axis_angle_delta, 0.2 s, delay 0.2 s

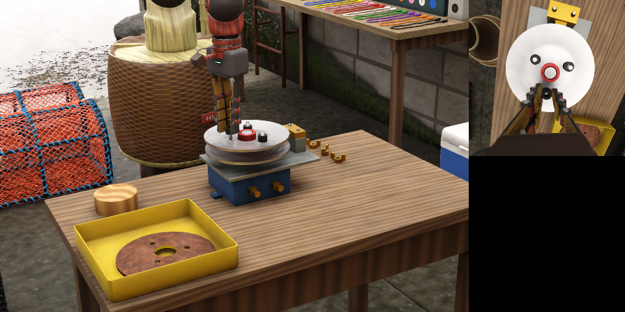R 635 -275 176, 0 0 -100, 100 1 0, 19. Base. Camera 1846 -1270 727, -71 59 -37, 65 76 -4

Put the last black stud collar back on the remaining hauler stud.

position: -0.5 -0.3 0.1; rotation: -0.02 -0.99 -0.10 0.2; gripper: 0.0
base: 0.0 0.0 0.0
